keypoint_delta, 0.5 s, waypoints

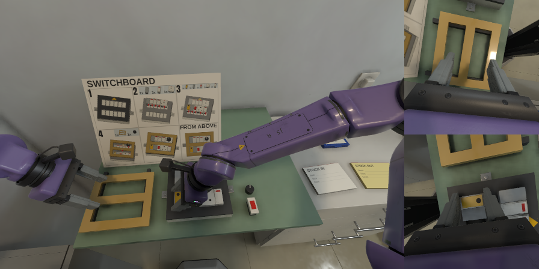R -71 500 193, -50 86 -4, -9 0 100, 44. L -277 446 191, 50 87 5, 9 0 -100, 63. Base. Camera 554, 0 75 66, 100 0 0

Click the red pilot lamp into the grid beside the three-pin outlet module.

R499504501500501510502501490 L499501501501499500501499500 B500500500
